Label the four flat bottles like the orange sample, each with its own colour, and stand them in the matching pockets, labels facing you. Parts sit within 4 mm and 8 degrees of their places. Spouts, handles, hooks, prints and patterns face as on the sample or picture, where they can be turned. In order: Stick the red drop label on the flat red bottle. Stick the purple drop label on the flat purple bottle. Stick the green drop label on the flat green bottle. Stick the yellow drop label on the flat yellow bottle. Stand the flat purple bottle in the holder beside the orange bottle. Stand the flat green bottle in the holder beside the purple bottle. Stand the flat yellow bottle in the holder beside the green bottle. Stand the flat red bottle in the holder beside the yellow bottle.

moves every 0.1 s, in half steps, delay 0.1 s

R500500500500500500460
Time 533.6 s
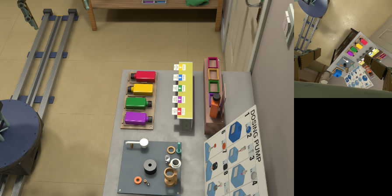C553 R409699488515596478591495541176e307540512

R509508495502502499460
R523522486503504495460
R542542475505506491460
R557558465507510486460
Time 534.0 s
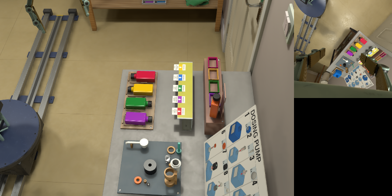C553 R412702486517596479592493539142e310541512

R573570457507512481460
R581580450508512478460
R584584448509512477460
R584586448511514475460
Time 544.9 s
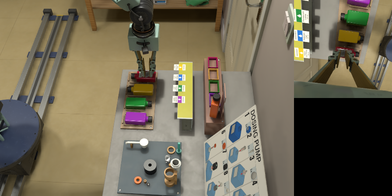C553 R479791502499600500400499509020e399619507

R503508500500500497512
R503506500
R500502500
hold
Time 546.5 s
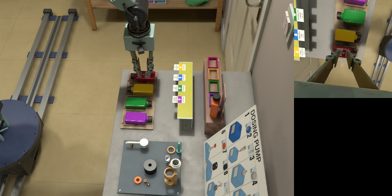C553 R475791503500600500400500509032e398617507

R502474493499500496500
R509460474497500484500
R518462453494500471500
R526474429492500462500
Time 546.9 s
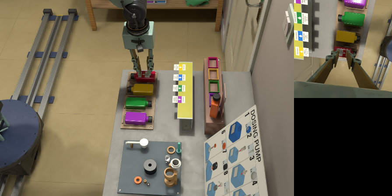C553 R476786501505600499401505509032e395612506

R531482412493500457500
R535486405491498452500
R536486402493498451500
R538488405495500450500
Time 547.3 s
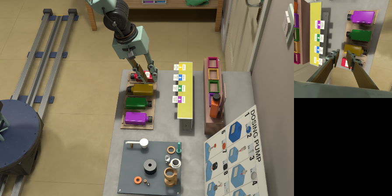C553 R482782484533594494406533508032e389604498

R543488404497500450500
R546490409499498452500
R549494428498498454500
R544496447499498462500
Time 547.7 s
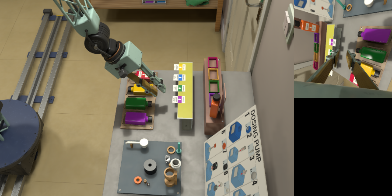C553 R491779466562578493422562506032e389607484

R534498466500498472500
R519500482500500484500
hold
hold
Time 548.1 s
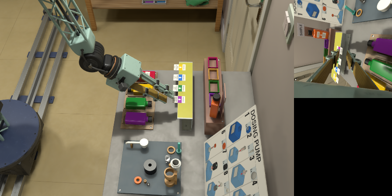C553 R497779458576565494435576505032e391614475

R499500498
hold
hold
R514502498
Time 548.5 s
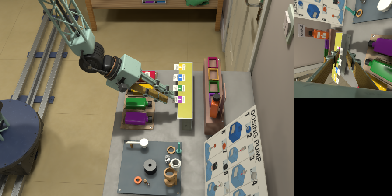C553 R498779458576564494436577505032e391615475

R529504497
R529506497
R519502497500500500468
R508498501
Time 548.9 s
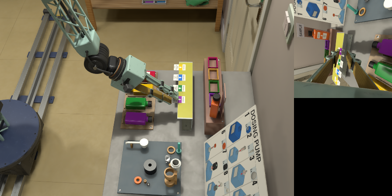C553 R502780457576565494436576506032e392617476

R506498501
hold
hold
hold
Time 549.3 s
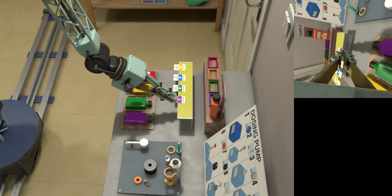C553 R503779457576564494436576505000e393617476

hold
hold
hold
R496482501499500498500
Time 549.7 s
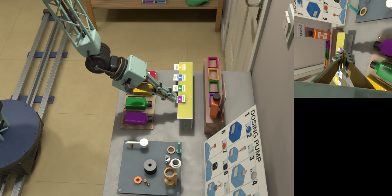C553 R503780457576564494436576505000e393617476

R488464502
R473452502498502504500
R457458499496502514500
R440468493492504528500
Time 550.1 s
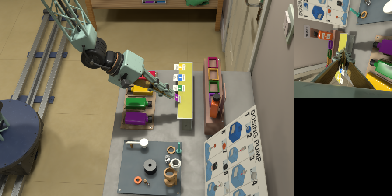C553 R500772457576565492435576505000e390612477

R424482488488506539500
R436496486492506538500
R457508486497504531500
R470514483501504526500
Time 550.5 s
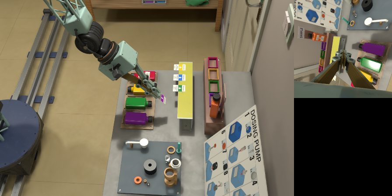C553 R487769455560579487421561503000e382599481

R470512483501504526500
R466514481503502526500
R453528474511502532500
R438540466517504536500
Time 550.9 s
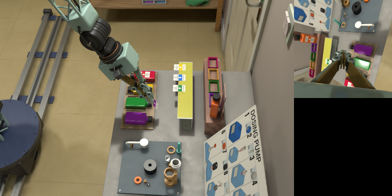C553 R480772451545588487411546505000e381598480

R446538472517502530500
R459528479512502521500
R478514487506502510500
hold
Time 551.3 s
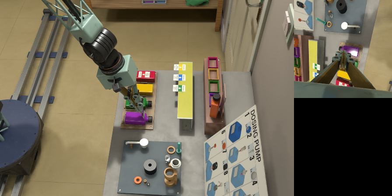C553 R470779446528596496405528511000e382601473

R500502500500500500500
hold
R500500500
hold
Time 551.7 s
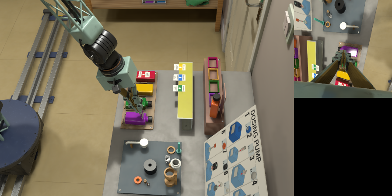C553 R470779446528596496405528511000e382602472

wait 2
R498512501501500502500
R496520501502500506500
R487524503502500514500
R477518504502500522500
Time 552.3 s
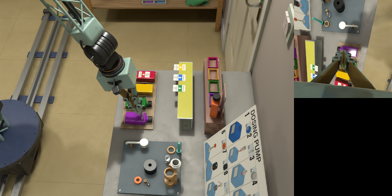C553 R469781446526596497404526511000e383604471

R478520502502500524500
R484526500502500527500
R493528501503500526500
R497524500502500522500
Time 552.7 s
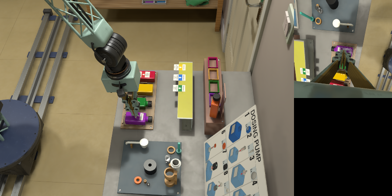C553 R465786446510599499401510512000e387610471

R500518500
R500512500500500503500
R497508500
hold
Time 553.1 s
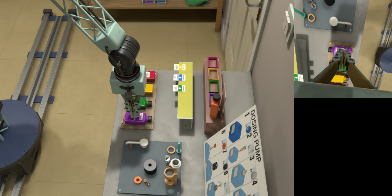C553 R465789446500600500401500512000e391616471

hold
R498504501500500500514
R498500501
hold
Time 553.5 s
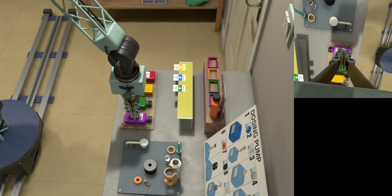C553 R465789446500600500401500512000e390616471

hold
hold
hold
hold
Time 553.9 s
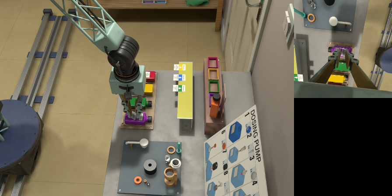C553 R465789447500600500401500512020e390616471

hold
hold
hold
hold
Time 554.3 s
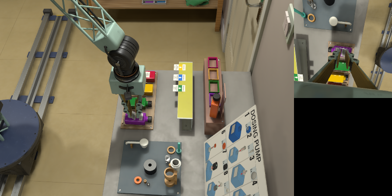C553 R465789447500600500401500512020e390616471

hold
hold
hold
hold
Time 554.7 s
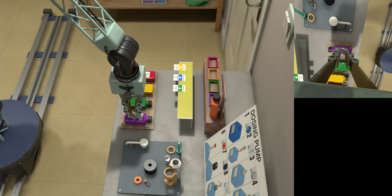C553 R465789447500600500401500512020e390616471

hold
hold
hold
hold
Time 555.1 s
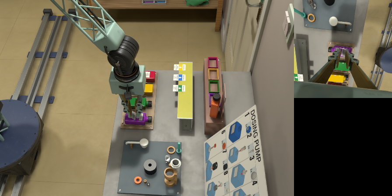C553 R465789447500600500401500512020e390616471

hold
hold
hold
R497508500
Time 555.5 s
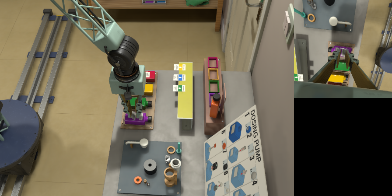C553 R465789447500600500401500512020e390616471

R494514499
R494518499
R496514498
R497510500
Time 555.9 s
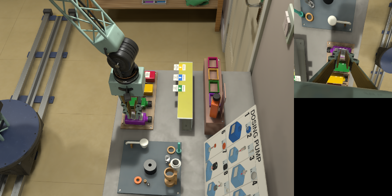C553 R464791447500600500401500512020e391617471

R497510500498500501512
R497506500
R497504500
hold
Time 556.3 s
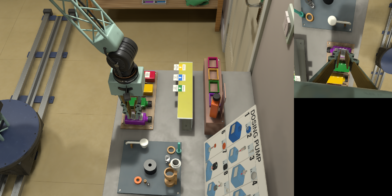C553 R464791447501600499401501512020e391616471

R499502498
hold
hold
hold
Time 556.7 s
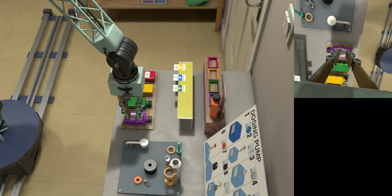C553 R464791446500600500401500512032e391616471

hold
hold
R500496500
R503488500
R516488497
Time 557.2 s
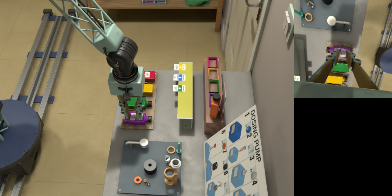C553 R463790446500600500401500512032e391616471

R529496497
R523512496
R510522499
R500516500
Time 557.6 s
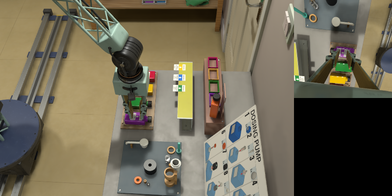C553 R468790446499600500401499512032e392618471

hold
hold
R501490502499500496500
R506470508498500491500
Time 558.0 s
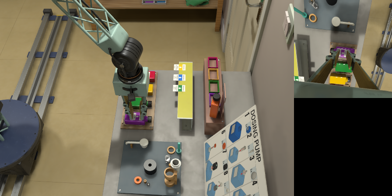C553 R468791446500600500401500512032e392619471

R522458523492498478500
R542460541486498465500
R552474556486496455500
R556482558487496451500
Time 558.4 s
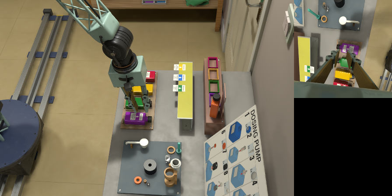C553 R474784452518598494402519510032e388610476

R557486556492496450500
R558488561496496449500
R562488558498494447500
R568490560502494446500
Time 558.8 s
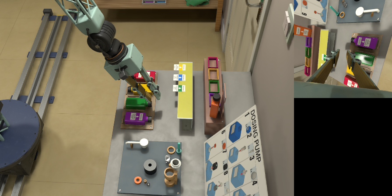C553 R485781463550586489414551506032e387604484

R567492546505496449500
R555496532508496460500
R538498520505496472500
hold
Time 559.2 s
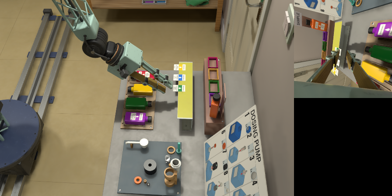C553 R498779472574567492433574506032e392611487

R504500502
hold
hold
hold
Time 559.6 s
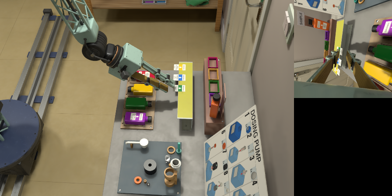C553 R499779472576565493436576505032e394614486

hold
R514502498
R529504497
R529504497
R520500499499500498468
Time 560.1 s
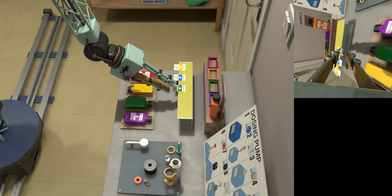C553 R502780472576565494436576506032e394615486

R510498499
hold
hold
R504496499
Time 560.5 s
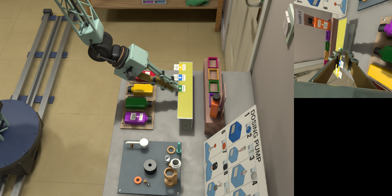C553 R504780472576564493436576505012e395617487

hold
hold
hold
hold
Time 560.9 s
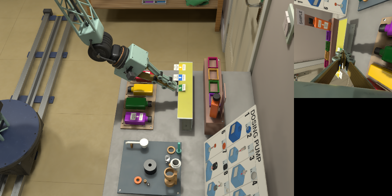C553 R504780472577564493436577505000e395617487

R496482501
R488464502
R474452501498500504500
R460458499497500513500
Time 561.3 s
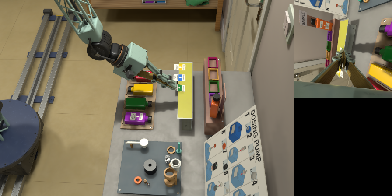C553 R503776472577564493437577505000e394614487

R438470497495502525500
R420480494492504538500
R423498492495504544500
R437514487499502543500
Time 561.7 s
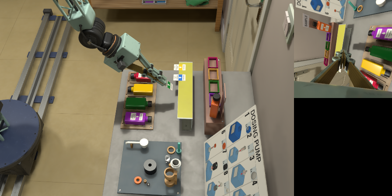C553 R492769471568573490427568503000e386601489

R446524482502502540500
R436532480508502540500
R431538480512502542500
R438538479514500535500
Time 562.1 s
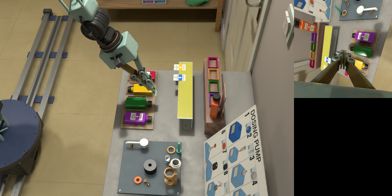C553 R479773468545589490411546505000e382597489

R454530486513500525500
R475516495
R492508499
hold
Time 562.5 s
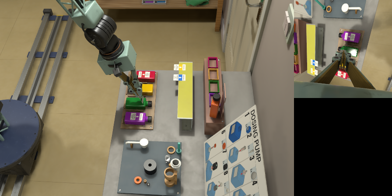C553 R469779465528596498404528508000e383599483

hold
hold
hold
R499510498500500503500
R496520501502500506500
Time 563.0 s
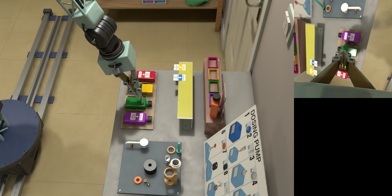C553 R469779465528596497404528508000e383599483

R487524503502500514500
R477518504502500522500
R477520501501500526500
R484526500502500527500
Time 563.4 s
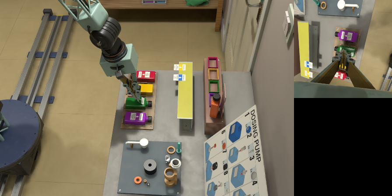C553 R467783466520598499402520508000e386603483

R493528501502500524500
R497526500502500522500
R500518500500500513500
R499512498
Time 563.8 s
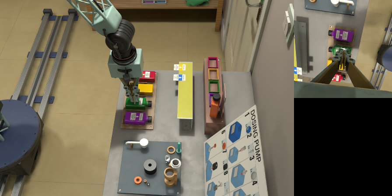C553 R465788466502600500400502508000e391611483

R497508500
hold
hold
hold
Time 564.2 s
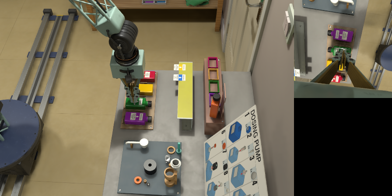C553 R464789466501600500400501508000e392612483

R500504500500500500514
R498502501
R497500500
hold
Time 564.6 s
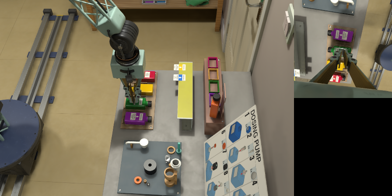C553 R464789466500600500400500509017e392613483

hold
hold
hold
hold
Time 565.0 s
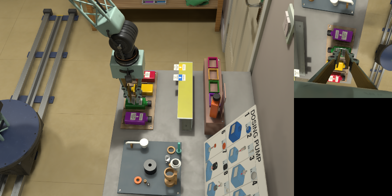C553 R464789466500600500400500508020e392612483

hold
R497508497
R495514497
R492518496
